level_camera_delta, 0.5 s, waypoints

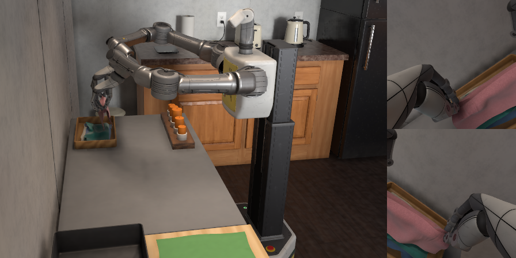R -437 679 2094, -4 100 -1, -98 -4 -21, 0, tips 17 41 134, 24 56 133, 6 55 131, -11 73 131. L -396 678 1901, -4 100 0, 98 4 21, 0, tips 17 -44 134, 24 -54 132, 6 -54 131, -11 -73 131. Base. Camera 853, 1 38 93, 100 -3 0

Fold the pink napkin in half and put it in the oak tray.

R499528498499500502500t502507498i499495498m500497499r500500500 L503528498499500502500t501494498i500503499m501502500r500500500 B500500500
